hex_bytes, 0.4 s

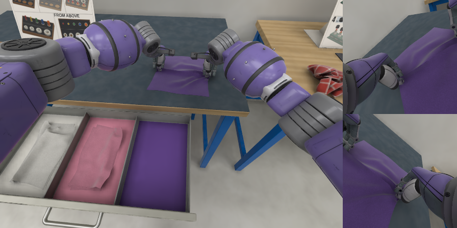R 152 439 523, 4 100 2, 11 -2 99, 0, tips 16 42 123, 25 52 126, 3 50 125, -12 47 122. L -50 439 563, -4 100 3, -18 3 -98, 0, tips 16 -42 122, 21 -58 124, 5 -56 124, -13 -53 122. Base. Head 6 54. Camera 1278, 0 81 58, 100 0 0

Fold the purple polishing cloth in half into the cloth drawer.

7FA8036FB800800800FFF80680F7FD7F77EB7FB8008008008008008008087FC704800800800FFF8008008007FA8167F9800800800800800800800800800800800
